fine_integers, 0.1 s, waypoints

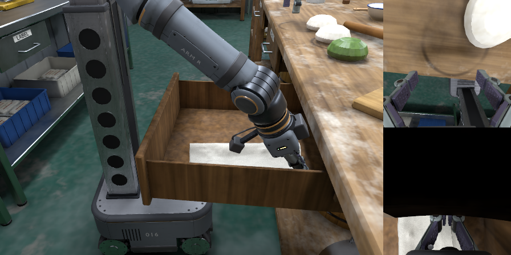R 387 -450 671, 52 8 -85, -14 -98 -17, 1. L 532 216 855, 0 0 -100, 0 -100 0, 106. Camera 164 -908 1079, 0 84 -54, 100 -1 -3
38740,-44953,67127,-28916,2710,-7974,75,53171,21590,85472,-31392,9,34,10600

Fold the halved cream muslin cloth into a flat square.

38668,-45008,67083,-28864,2655,-7939,1787,53177,21614,85462,-31401,9,17,10600
